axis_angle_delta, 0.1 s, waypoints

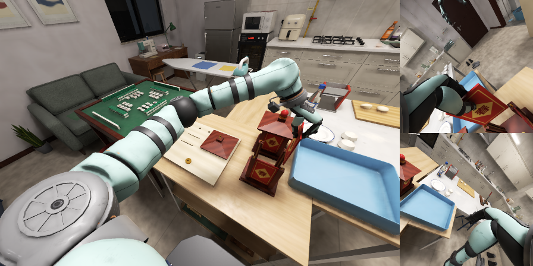R 379 -322 427, -1 0 -100, 92 -40 -1, 81, tips 13 -10 103, 18 89 104, 3 90 105. L 540 -42 293, 0 -6 -100, -8 99 -6, 1, tips 13 -31 105, 18 -43 106, 4 -45 105. Base. Head 33 38. Camera 123 46 609, 59 43 -69, 54 -84 -6

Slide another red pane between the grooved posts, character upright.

right position: 0.0 -0.1 0.0; rotation: -0.27 -0.48 0.84 0.4
left position: 0.0 0.0 0.0; rotation: 0.47 -0.40 0.79 0.1; gripper: 0.0; thumb: 0.1 -0.7 -0.2; index: -0.1 0.6 -0.2; middle: 0.0 0.2 -0.1
base: 0.0 0.0 0.0
head: -0.1 -0.1
